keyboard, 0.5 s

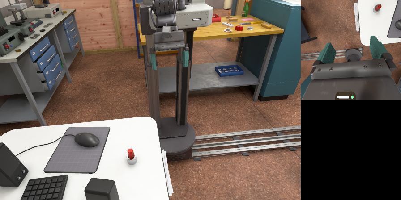R 48 285 607, 5 93 -38, -99 1 -11, 94. Camera 602, -3 57 82, 100 6 0

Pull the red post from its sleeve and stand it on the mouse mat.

> a99 r12 s46 k8 q1 l1
